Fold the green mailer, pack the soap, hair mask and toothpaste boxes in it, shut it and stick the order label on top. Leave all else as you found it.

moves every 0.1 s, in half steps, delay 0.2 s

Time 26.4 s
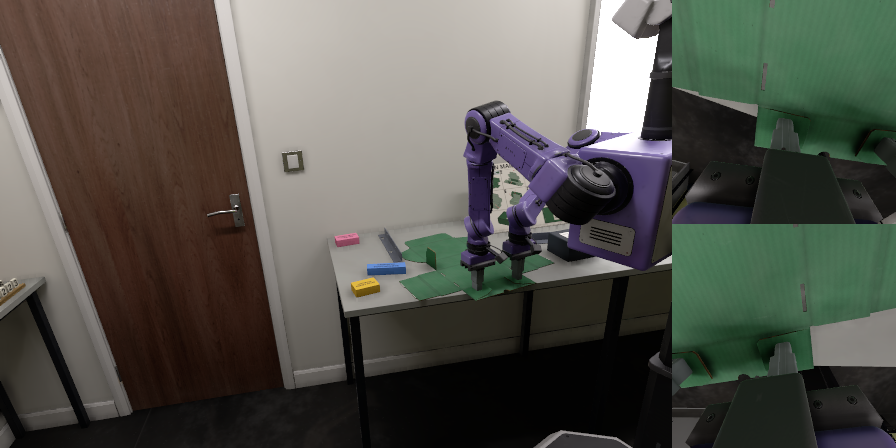C521 R634670539500600500595500531000e699572572 L598670528500600500595500531000e591536502

R507432496489500495500 L494416533e477458455
R507434496489500495500 L495446571498500501540e481496486
R509440496487500495500 L496486602498500501540e488534522
R516446492487500495500 L501514613500500500540
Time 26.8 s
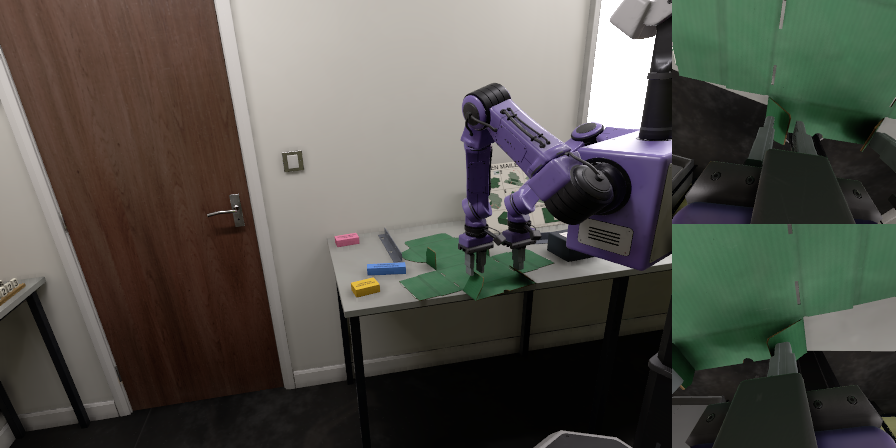C521 R636658538502600492595500530000e703565573 L596653530499600500595501531053e586525492

R530460480 L517540604500500500512
R540474466e525484505 L533556584501500502500
R545494455 L537572559
R541508453 L531578539
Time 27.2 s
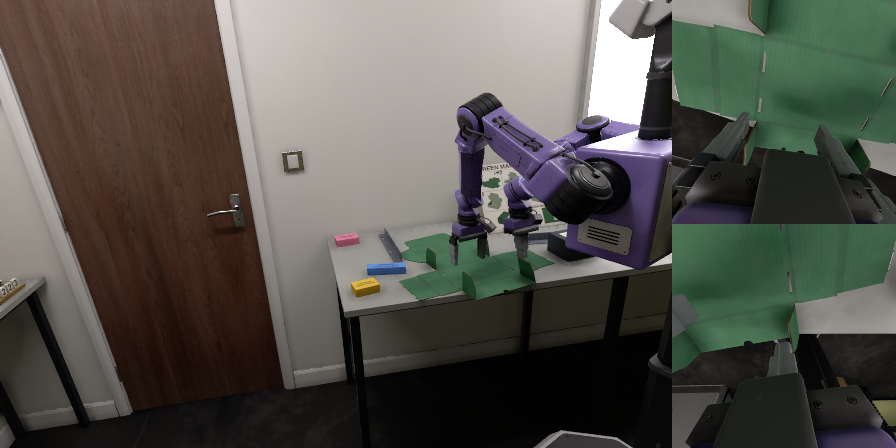C521 R638650537505599486595500530000e707561574 L596654547500600499595501531094e586532498

R533526456 L517572522
R524538460 L507556510
R514550471e491532501 L501538502
R508558483 L501526497
